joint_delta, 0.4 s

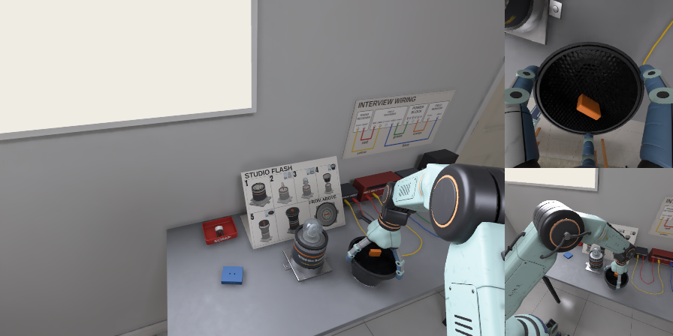R joints 24 39 86 5 47 63, 509 -232 99, 2 0 -100, 0 -100 0, 142, tips 0 -82 145, 73 41 145, -71 40 146. Torso joints 277. Base. Camera 62 203 748, 84 -7 -54, -8 -100 0

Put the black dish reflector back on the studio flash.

R501490499500512500491t500527506i460477507m541478506 B500500500
